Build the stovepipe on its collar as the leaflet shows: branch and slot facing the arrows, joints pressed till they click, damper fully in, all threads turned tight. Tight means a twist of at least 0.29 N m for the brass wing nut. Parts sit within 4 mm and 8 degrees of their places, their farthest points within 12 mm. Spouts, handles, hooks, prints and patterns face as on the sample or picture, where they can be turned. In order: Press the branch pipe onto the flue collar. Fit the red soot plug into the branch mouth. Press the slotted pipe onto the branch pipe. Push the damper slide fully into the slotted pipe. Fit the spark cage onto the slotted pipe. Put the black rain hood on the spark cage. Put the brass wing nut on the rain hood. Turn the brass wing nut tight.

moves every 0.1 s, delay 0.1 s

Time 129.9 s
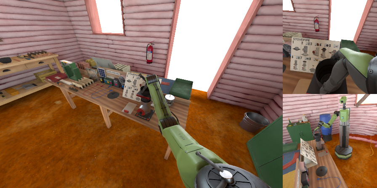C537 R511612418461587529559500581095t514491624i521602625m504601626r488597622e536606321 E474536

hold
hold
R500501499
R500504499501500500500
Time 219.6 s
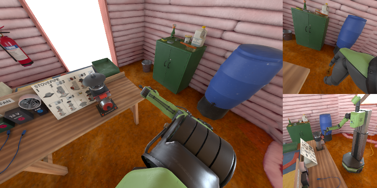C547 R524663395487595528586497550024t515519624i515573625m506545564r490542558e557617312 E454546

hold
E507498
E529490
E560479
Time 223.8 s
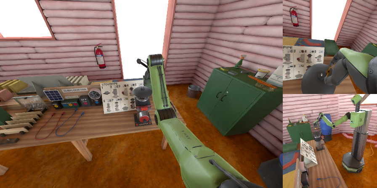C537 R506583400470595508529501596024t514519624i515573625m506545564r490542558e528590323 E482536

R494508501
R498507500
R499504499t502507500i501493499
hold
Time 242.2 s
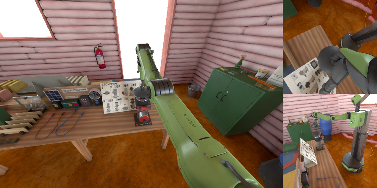C537 R500582409464571561542570442038t515488623i520542563m505540564r487602621e519555327 E482536

R490495493501455494500r499501501
R490495491501446493500r502503500
R493494490501443492500r503503500
R495493489502442493500
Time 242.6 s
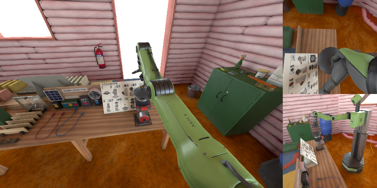C537 R495580404440575526575565487038t515488623i520542563m505540564r486601622e520554327 E482536

R497496488502442493500
R499498487502442493500r500501500
R501500488503442492500
R503502489503442492500
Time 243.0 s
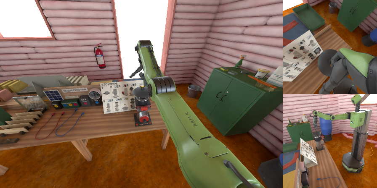C537 R495579397447582477565556552038t515488623i520542563m505540564r488603622e521553328 E482536

R505504490503442492500
R506503491503442492500
R507502492503442492500
R508502493502443492500
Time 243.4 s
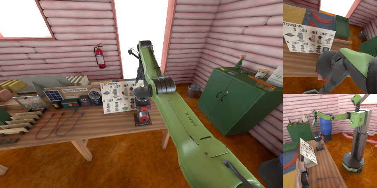C537 R498581393483587454517549586038t515488623i520542563m505540564r487603622e521553328 E482536

R509504495502443491500
R508507497501450492500
R505511499500471495500
R501511501499497499500
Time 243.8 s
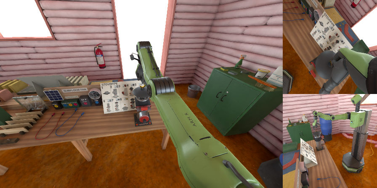C537 R504583391532587463451548573038t515488623i520542563m505540564r487603622e520554327 E482536

R495507502499526503500
R492501502498547506500
R491499504498556508500
R491497506498557508500
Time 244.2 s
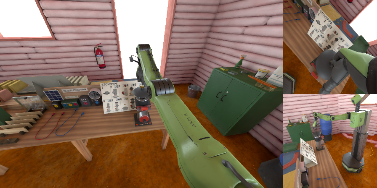C537 R501585391509587452484549586038t515488623i520542563m505540564r487603622e520555328 E482536

R491497508498558507500
R493497509497558507500r500498500
R495497510497558507500r500497500
R497497510497558507500r499495500
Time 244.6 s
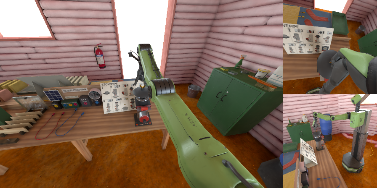C537 R496584395461584463547553570038t515488623i520542563m505540564r488604621e521554327 E482536

R498498511498558507500r499495500
R500498511498558507500r498495500
R503498510499559507500r499495501
R505497510499559507500r499497502
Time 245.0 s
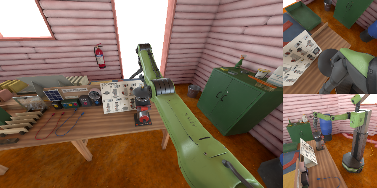C537 R494583402438578505578561512038t515488623i520542563m505540564r487602621e520555327 E482536

R507498509499558507500r500499502
R508498508500555507500r500501502
R508500506500548507500r500502501
R507500504500536505500r500501500
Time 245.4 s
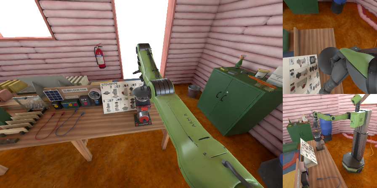C537 R498582408454572552556569453038t515488623i520542563m505540564r487603623e519555327 E482536

R504500502500519503500r500501498
Rr500502497
R500501501500501500500r500502497
R499500500r500499499
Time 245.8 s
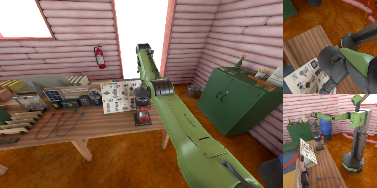C537 R501582409466571562540570442038t515488623i520542563m505540564r488605620e519555327 E482536

R499499499500496499500r500498501
R496499498500484498500
R493498497500470496500
R491496494500457494500r500499501
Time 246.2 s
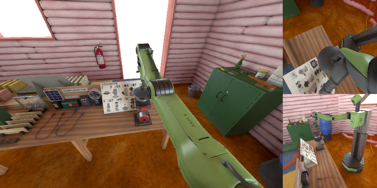C537 R499582408458572556550569448038t515487623i520542563m505540564r488604621e519554327 E482536

R491495492501449493500
R492494490501446493500
R494494489502445493500
R496495489502445493500
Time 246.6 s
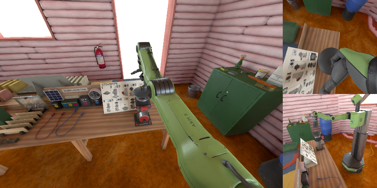C537 R495580403438577517578563498038t515487623i520542563m505540564r488603622e520554327 E482536

R498498489502445493500
R500499489502445493500
R502501489503445493500
R504502490503445493500
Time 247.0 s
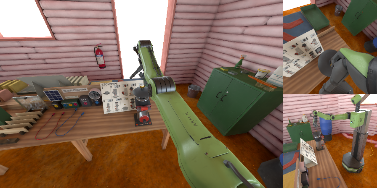C537 R495579397451583472559555559038t515487623i520542563m505540564r488603622e521552327 E482536

R505503490503445492500
R507502492503445492500
R507503493502446492500
R508502494502446492500
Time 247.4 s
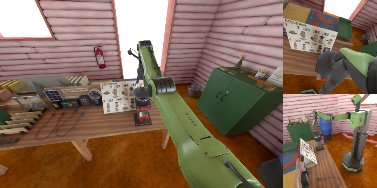C537 R499581392493588453503548588038t515487623i520542563m505540564r488603622e520552327 E482536

R509504495502447492500
R508508498501454493500
R505510500500469495500
R500509500499499499500
